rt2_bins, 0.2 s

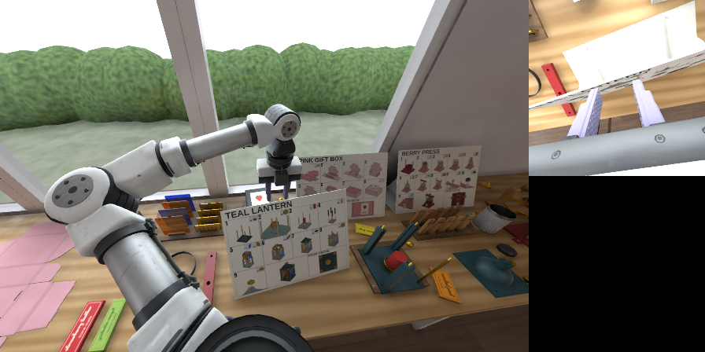R 620 -93 300, 0 0 -100, 0 -100 0, 40. Base. Head -7 39. Camera 255 -10 675, 77 -9 -63, -12 -99 0

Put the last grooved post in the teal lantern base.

0 136 165 128 128 128 128 163 128 128 128 128 128
